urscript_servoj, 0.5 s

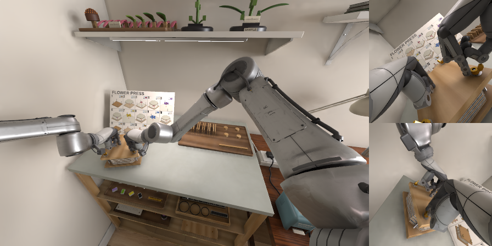R joints 103 35 -125 99 -17 -24 139, 658 89 92, 25 26 -93, 65 67 36, 0, tips 22 47 87, 19 51 134, 6 47 80, -11 43 71. L joints 90 61 -101 94 -141 18 -109, 730 158 84, 32 -18 -93, -81 45 -37, 0, tips 22 -47 87, 19 -50 134, 6 -47 80, -11 -43 71. Torso joints 691. Base. Head -17 34. Camera 139 -24 559, 79 -24 -56, -29 -96 0
servoj([1.7984, 0.6176, -2.1740, 1.7230, -0.3029, -0.4210, 2.4220]) # right
rq_move(255) # right
set_thumb([0.022, 0.047, 0.087]) # right
set_index([0.019, 0.051, 0.134]) # right
set_middle([0.006, 0.047, 0.080]) # right
set_ring([-0.011, 0.043, 0.071]) # right
servoj([1.5730, 1.0575, -1.7609, 1.6477, -2.4581, 0.3154, -1.9086]) # left
rq_move(255) # left
set_thumb([0.022, -0.047, 0.087]) # left
set_index([0.019, -0.050, 0.134]) # left
set_middle([0.006, -0.047, 0.080]) # left
set_ring([-0.011, -0.043, 0.071]) # left
set_torso([0.691])
set_base([0.000, 0.000, 0.0000])
set_head([-0.2923, 0.5900])

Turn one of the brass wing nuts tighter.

servoj([1.8424, 0.6313, -2.1865, 1.7633, -0.2795, -0.4292, 2.4236]) # right
set_thumb([0.022, 0.048, 0.087]) # right
set_index([0.019, 0.052, 0.135]) # right
set_middle([0.006, 0.047, 0.081]) # right
servoj([1.6343, 1.0652, -1.8102, 1.6562, -2.4012, 0.3069, -1.9264]) # left
set_thumb([0.022, -0.048, 0.087]) # left
set_index([0.019, -0.052, 0.134]) # left
set_middle([0.006, -0.046, 0.081]) # left
set_base([0.000, 0.000, -0.0005])
